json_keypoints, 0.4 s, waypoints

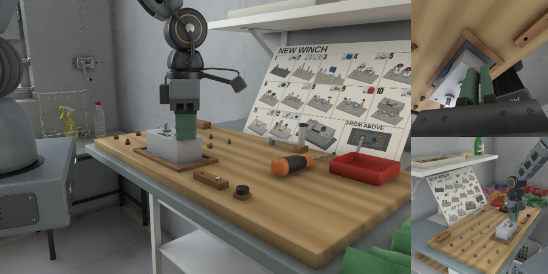R 396 -24 86, 0 1 -100, -32 -95 0, 8. Camera 234 -589 219, 33 92 -24, 94 -34 0
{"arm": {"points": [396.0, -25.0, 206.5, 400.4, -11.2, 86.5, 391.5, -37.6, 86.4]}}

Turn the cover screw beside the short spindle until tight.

{"arm": {"points": [391.6, -30.0, 206.4, 399.5, -22.8, 86.4, 384.3, -36.2, 86.3]}}
